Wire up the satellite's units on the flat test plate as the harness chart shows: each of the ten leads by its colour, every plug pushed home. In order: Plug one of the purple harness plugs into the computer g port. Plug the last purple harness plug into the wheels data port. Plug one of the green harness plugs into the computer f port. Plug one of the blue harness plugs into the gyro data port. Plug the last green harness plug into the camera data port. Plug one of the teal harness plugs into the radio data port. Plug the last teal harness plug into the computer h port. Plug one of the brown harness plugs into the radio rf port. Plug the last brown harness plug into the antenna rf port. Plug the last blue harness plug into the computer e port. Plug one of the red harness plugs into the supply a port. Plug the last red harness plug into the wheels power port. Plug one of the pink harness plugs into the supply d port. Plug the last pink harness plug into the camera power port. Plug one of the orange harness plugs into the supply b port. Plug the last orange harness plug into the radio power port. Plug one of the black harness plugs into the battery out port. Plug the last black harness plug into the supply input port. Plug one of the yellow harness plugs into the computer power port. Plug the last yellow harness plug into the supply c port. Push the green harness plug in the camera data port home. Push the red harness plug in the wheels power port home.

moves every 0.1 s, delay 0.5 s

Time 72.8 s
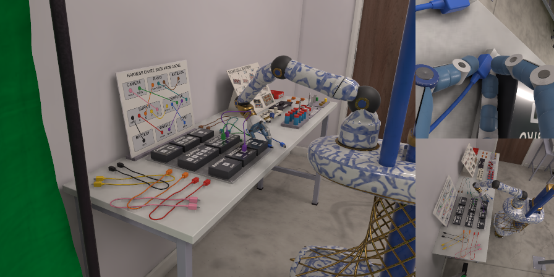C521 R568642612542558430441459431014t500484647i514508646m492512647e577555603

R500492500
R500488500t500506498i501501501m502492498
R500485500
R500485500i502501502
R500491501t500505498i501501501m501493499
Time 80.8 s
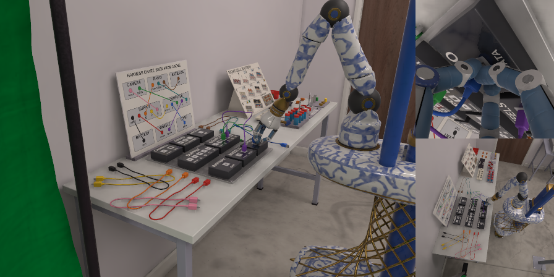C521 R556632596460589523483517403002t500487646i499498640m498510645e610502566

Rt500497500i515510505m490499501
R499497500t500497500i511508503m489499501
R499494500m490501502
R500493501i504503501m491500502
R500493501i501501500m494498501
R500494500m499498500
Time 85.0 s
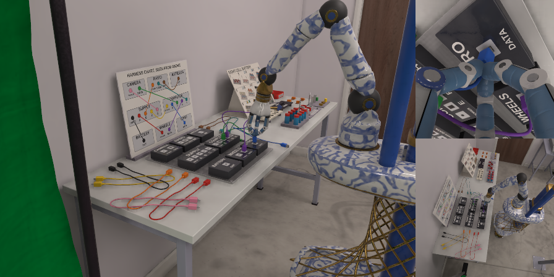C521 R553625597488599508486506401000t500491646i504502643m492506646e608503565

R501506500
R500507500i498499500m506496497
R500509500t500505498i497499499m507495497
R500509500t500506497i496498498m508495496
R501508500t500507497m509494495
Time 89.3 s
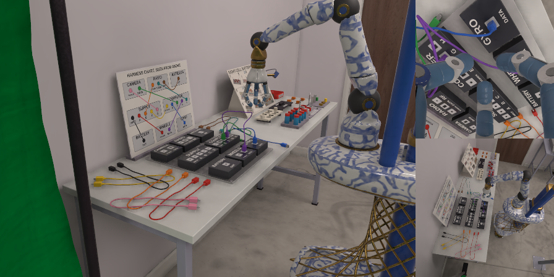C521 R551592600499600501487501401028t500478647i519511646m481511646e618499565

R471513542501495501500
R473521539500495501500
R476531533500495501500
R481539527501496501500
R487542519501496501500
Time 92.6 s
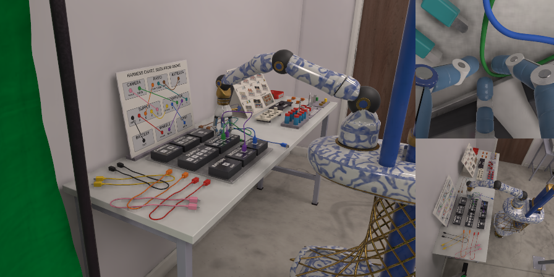C521 R519642645500600500498500400016t500485647i514508646m486508646e576548596

Rt500507499i494496499m505497499
Rt500508499i493495499m506496499
Rt500503498i497497498m507496499
Rm507496499
Rt500511495i489492494m509495495
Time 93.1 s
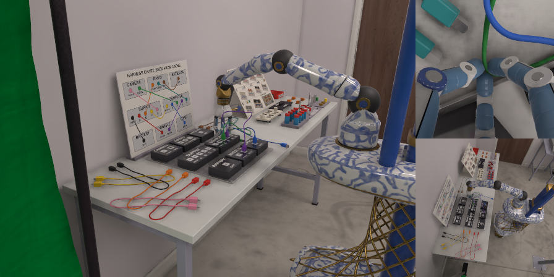C521 R519642645500600500498500400005t500491647i510506647m490506647e576548596

Rt500521489i477486485m519489485
Rt500528483i467481474m528484474
Rt500529480i466480470m532482470
Ri467480471m532482471
Rm532482471
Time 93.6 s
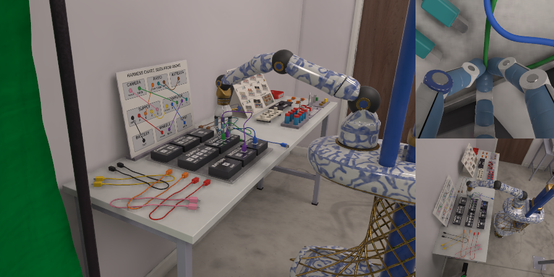C521 R519642645500600500498500400001t500492649i509506649m494503649e576548596

hold
hold
hold
hold
hold
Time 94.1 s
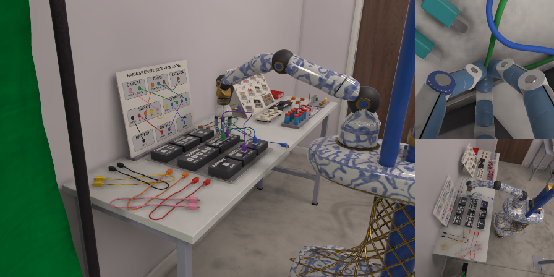C521 R519642645500600500498500400000t500496648i506505648m494503648e576548596

R500499500
R500493500
R500484500
R501475500
R502469501
R510466507
R519467513
R526470517e514479501
R526473517
R518470512
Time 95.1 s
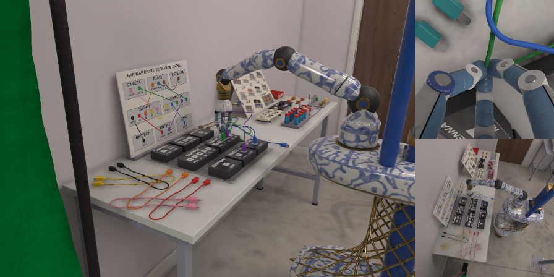C521 R519634645500600500498500400000t500496648i506505648m494503648e577545595

R509467506
R503469502
R501475500
R500486500
hold
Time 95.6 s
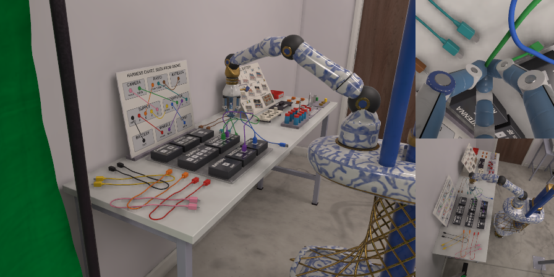C521 R530618652500600500498500400000t500496648i506505648m494503648e584534596

hold
hold
hold
hold
hold
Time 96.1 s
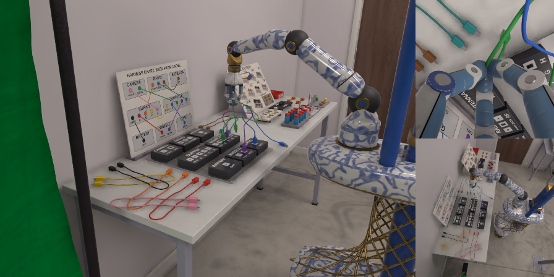C521 R531605653500600500498500400000t500496648i506505648m494503648e587530595

R500499500
hold
hold
hold
hold
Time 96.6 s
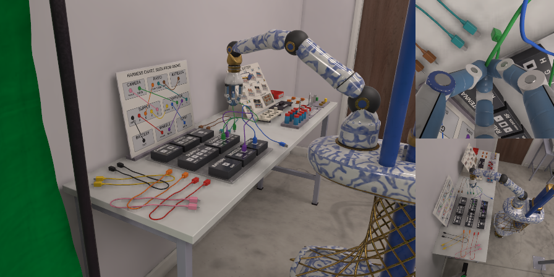C521 R531605653500600500498500400000t500496648i506505648m494503648e587530596

hold
hold
hold
hold
hold
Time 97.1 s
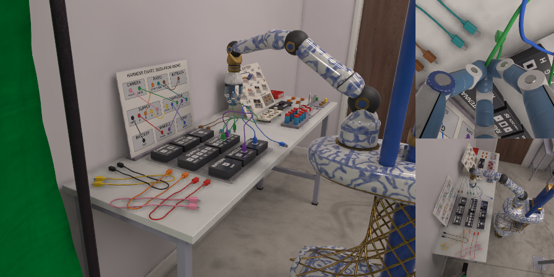C521 R531605653500600500498500400000t500496648i506505648m494503648e587530596

hold
hold
hold
hold
hold
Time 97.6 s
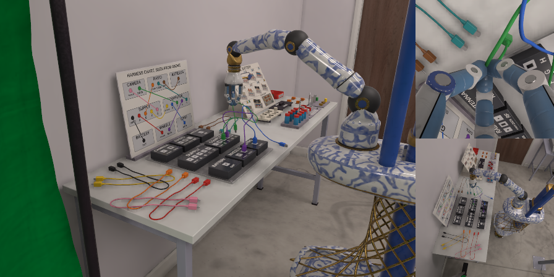C521 R531605653500600500498500400000t500496648i506505648m494503648e587530596

hold
hold
hold
hold
hold
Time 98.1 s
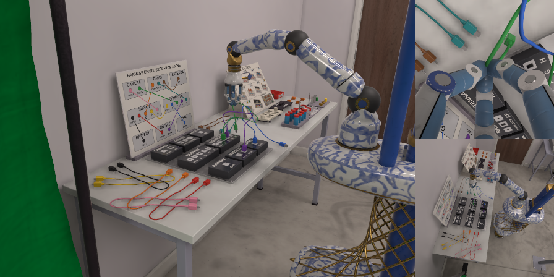C521 R531605653500600500498500400000t500496648i506505648m494503648e587530596

hold
hold
hold
hold
hold
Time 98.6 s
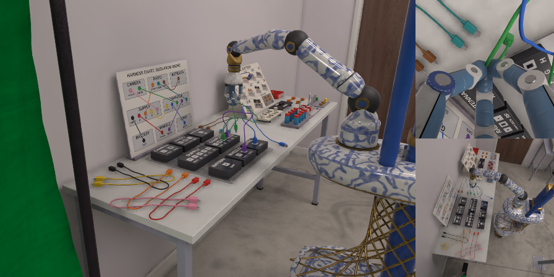C521 R531605653500600500498500400000t500496648i506505648m494503648e587530596

hold
hold
hold
hold
hold
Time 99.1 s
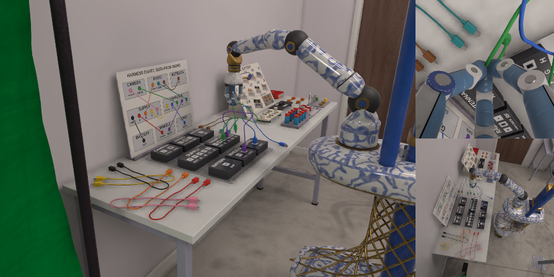C521 R531605653500600500498500400000t500496648i506505648m494503648e587530596

hold
hold
hold
hold
hold
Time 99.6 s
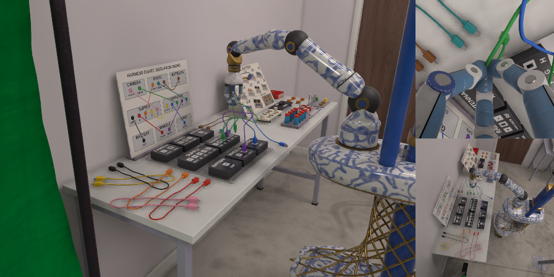C521 R531605653500600500498500400000t500496648i506505648m494503648e587530596

hold
hold
hold
hold
hold
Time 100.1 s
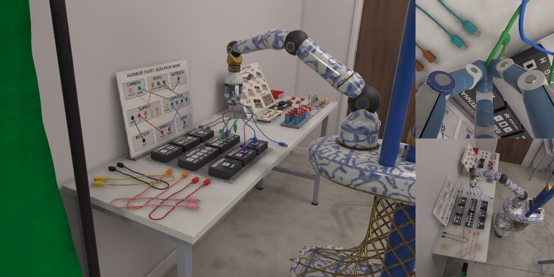C521 R531605653500600500498500400000t500496648i506505648m494503648e587530596

hold
hold
hold
hold
hold
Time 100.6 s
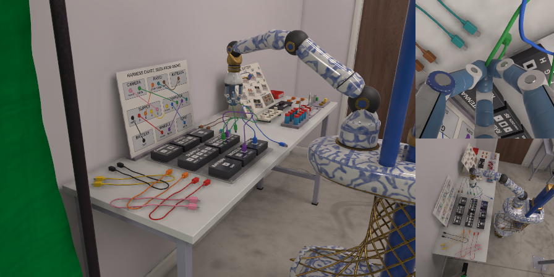C521 R531605653500600500498500400000t500496648i506505648m494503648e587530596

hold
R506500505500506500500
R511499511500513500500
R514499514500519500500
R515499515500523500500
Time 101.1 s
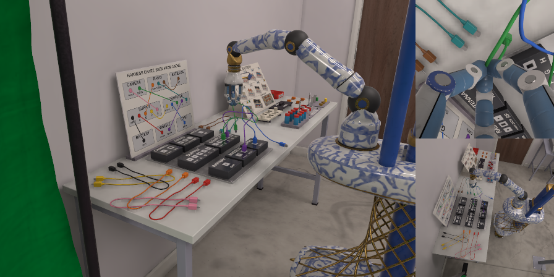C521 R531605653500600500498500400000t500496648i506505648m494503648e587530596

R515499515500525500500
R515499515500527500500
R515500514500528500500e500502502
R514500513500527500500
R513500512500527500500
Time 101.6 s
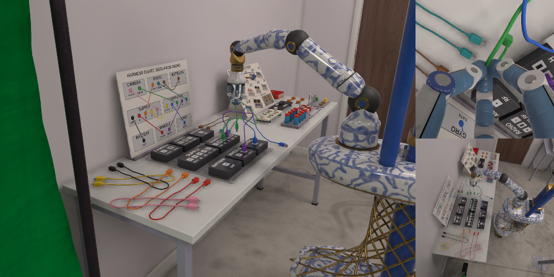C521 R535605658500600500477500403000t500496648i506505648m494503648e588530597

R514500513500527500500
R514500513500527500500
R514501512500527500500
R515503512500527500500
R516505511500527500500
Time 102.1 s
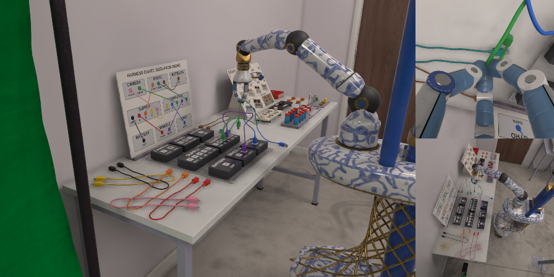C521 R543605665500600500432500426000t500496648i506504648m494503648e589530599

R517507509500525500500
R517510506500522500500e498501498
R516514501500517499500
R514518497500511499500t500527481m530481472
R516522493500505500500
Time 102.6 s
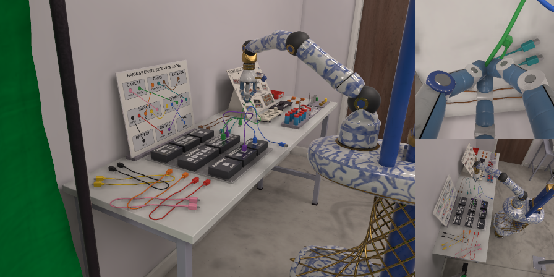C521 R551606672500600500405500470000t500496648i507504648m494504648e590531602

R520525491
R521527490
R521528490
R520528490
R519528490
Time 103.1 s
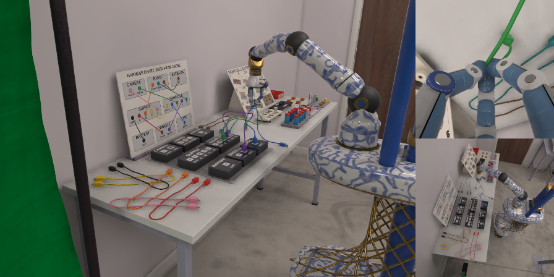C521 R560614673500600500400500502000t500496648i507504648m495505648e590531601

R515529492
R511529495
R507524497
R504518498e495508502
R502510499
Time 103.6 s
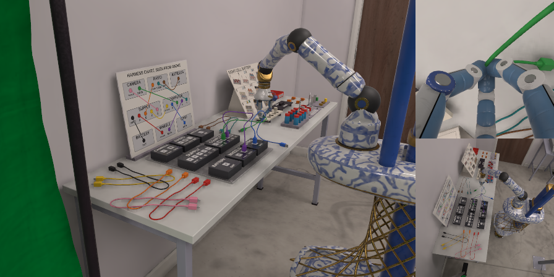C521 R571629668500600500400500502000t500496648i507504648m496505648e591528599

hold
hold
hold
hold
hold
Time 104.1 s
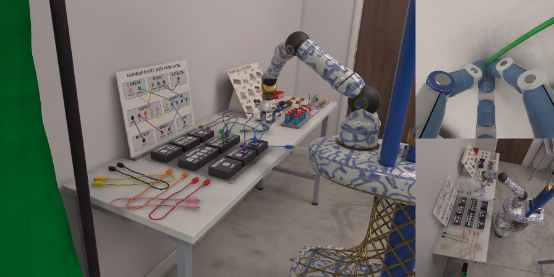C521 R575641666500600500400500502000t500496648i507504648m496505648e590531601

hold
Rt500521485i473484477m524484478
Rt500503494i491495491m507494491
Rt500483500i509505498m489504498
Rt500483499i514508499m484507500
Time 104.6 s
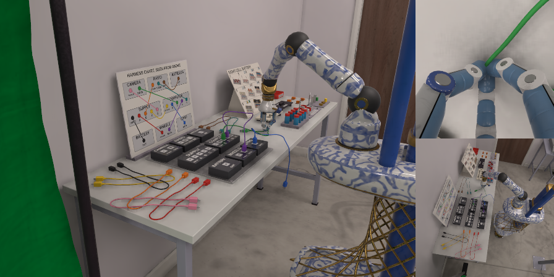C521 R576642666500600500400500502000t500496648i507504648m496505648e589532601

Rt500480501i514509500m483509502
Rt500491500i509506501m490505502
Rt500497500i503502500m497502500
Rt500501500
hold
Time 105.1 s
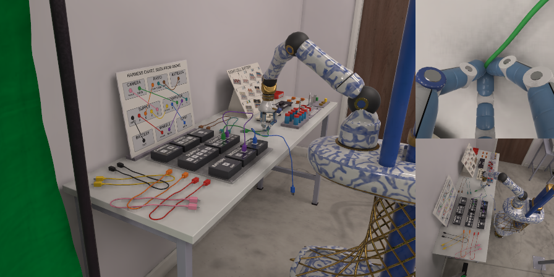C521 R575642666500600500400500502007t500488646i511506646m492505644e589532601

R500499500t500501500i499500500
hold
R500498500
R500497500
R500496500
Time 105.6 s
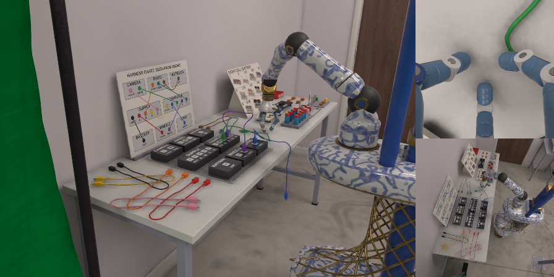C521 R576642666500600500400500502032t500476646i521512646m480512646e589532601

R500492500
R500487500
R500481500
R500477500
R500476499500501500500
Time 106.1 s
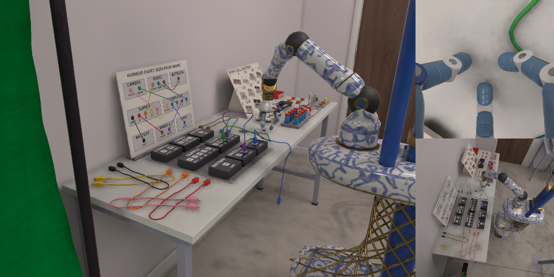C521 R575641666500600500400500502031t500476646i520512646m480512646e590531601

R501479500
R501486500
R500494500
hold
hold
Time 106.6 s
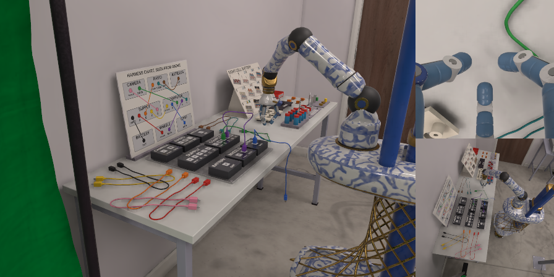C521 R575632666500600500400500502031t500476646i520512646m480512646e592527599

hold
hold
hold
hold
hold
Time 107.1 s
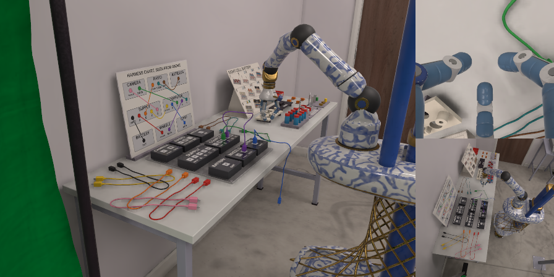C521 R576627666500600500400500503031t500476646i520512646m480512646e593524597

hold
hold
hold
hold
hold
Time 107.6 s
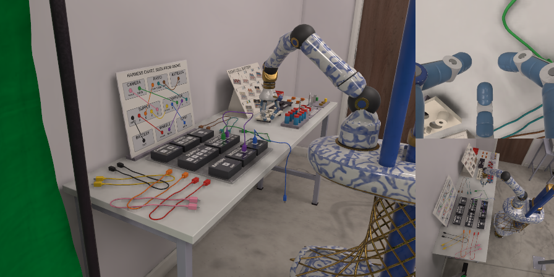C521 R576627666500600500400500503031t500476646i520512646m480512646e593524597

hold
hold
hold
hold
hold
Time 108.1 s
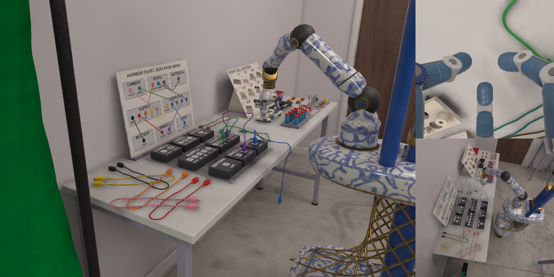C521 R576627666500600500400500503031t500476646i520512646m480512646e593524597

hold
hold
hold
hold
hold
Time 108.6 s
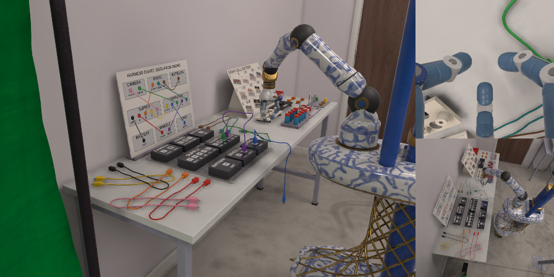C521 R576627666500600500400500503031t500476646i520512646m480512646e593524597

hold
hold
hold
hold
hold
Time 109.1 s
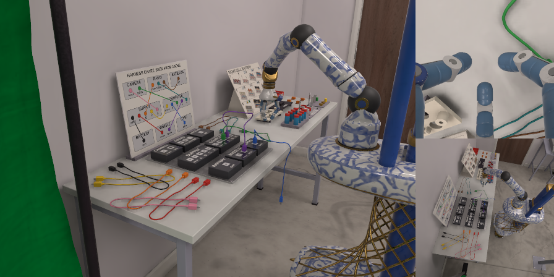C521 R576627666500600500400500503031t500476646i520512646m480512646e593524597

hold
hold
hold
hold
hold
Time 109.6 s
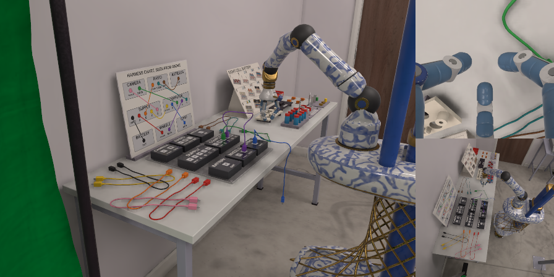C521 R576627666500600500400500503031t500476646i520512646m480512646e593524597

hold
hold
hold
hold
hold
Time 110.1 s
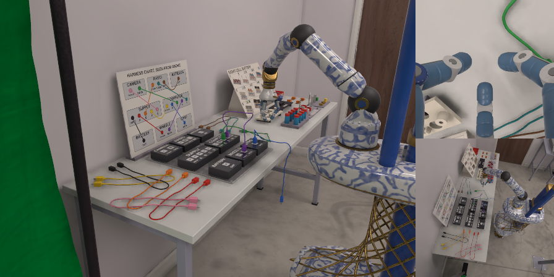C521 R576627666500600500400500503031t500476646i520512646m480512646e593524597

hold
hold
hold
hold
hold
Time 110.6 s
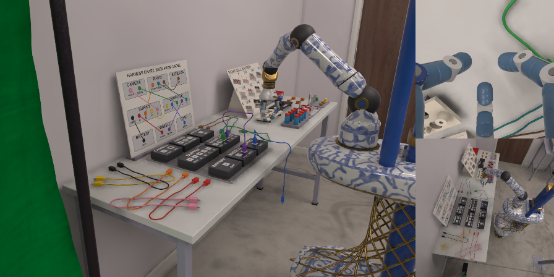C521 R576627666500600500400500503031t500476646i520512646m480512646e593524597

hold
hold
hold
hold
hold
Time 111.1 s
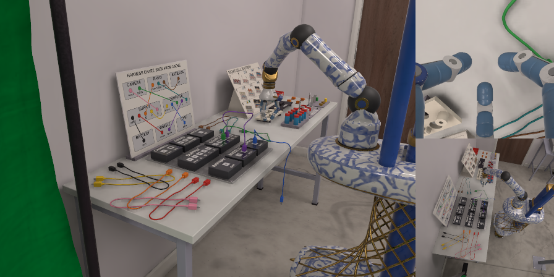C521 R576627666500600500400500503031t500476646i520512646m480512646e593524597

hold
hold
hold
hold
hold
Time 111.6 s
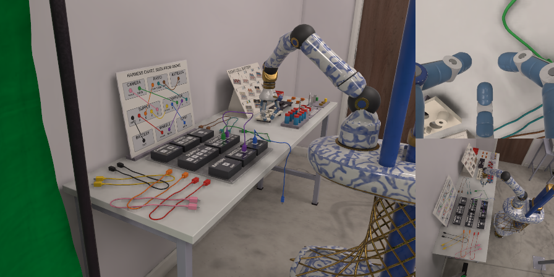C521 R576627666500600500400500503031t500476646i520512646m480512646e593524597

hold
hold
hold
hold
hold
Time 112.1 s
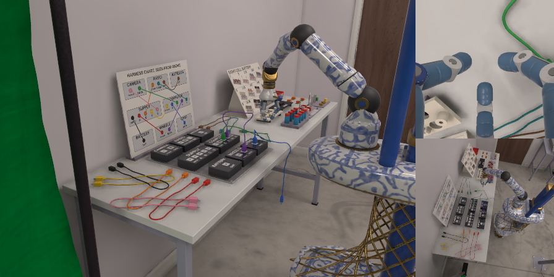C521 R576627666500600500400500503031t500476646i520512646m480512646e593524597

hold
hold
hold
hold
hold
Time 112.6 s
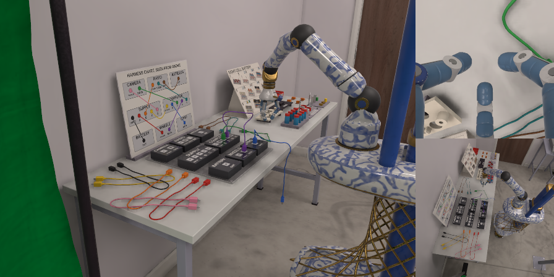C521 R576627666500600500400500503031t500476646i520512646m480512646e593524597

hold
hold
hold
hold
hold
